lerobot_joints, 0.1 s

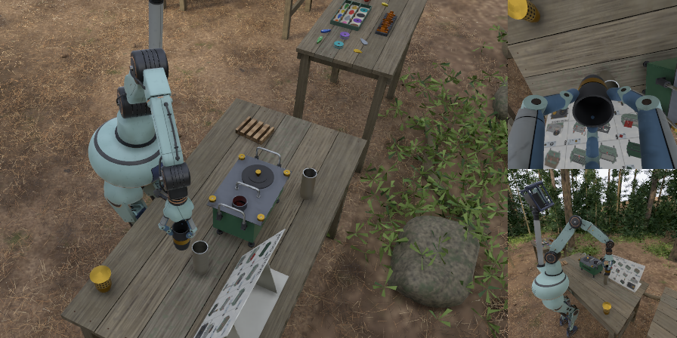R joints 43 27 97 5 51 -95, 369 -348 270, -1 -1 -100, 65 76 -1, 49, tips 0 -30 145, 28 17 146, -30 18 146. Torso joints 287. Base. Camera 953 -1168 1575, -27 65 -71, 90 42 5
{"j1.pos": 42.6, "j2.pos": 26.8, "j3.pos": 97.2, "j4.pos": 5.4, "j5.pos": 50.9, "j6.pos": -95.1, "grip.pos": 35, "thumb_x.pos": 0.0, "thumb_y.pos": -30.4, "thumb_z.pos": 145.4, "index_x.pos": 28.0, "index_y.pos": 16.6, "index_z.pos": 145.8, "middle_x.pos": -30.1, "middle_y.pos": 17.5, "middle_z.pos": 146.2, "t1.pos": 287.2, "forward.pos": 0.0, "left.pos": 0.0, "turn_left.pos": 0.0}

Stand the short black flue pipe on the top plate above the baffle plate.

{"j1.pos": 37.9, "j2.pos": 22.3, "j3.pos": 99.7, "j4.pos": 5.3, "j5.pos": 52.3, "j6.pos": -106.8, "grip.pos": 24, "thumb_x.pos": 0.0, "thumb_y.pos": -2.1, "thumb_z.pos": 131.8, "index_x.pos": -8.0, "index_y.pos": -4.6, "index_z.pos": 123.8, "middle_x.pos": 7.8, "middle_y.pos": -4.0, "middle_z.pos": 123.8, "t1.pos": 287.2, "forward.pos": -0.2, "left.pos": 0.0, "turn_left.pos": 0.0}
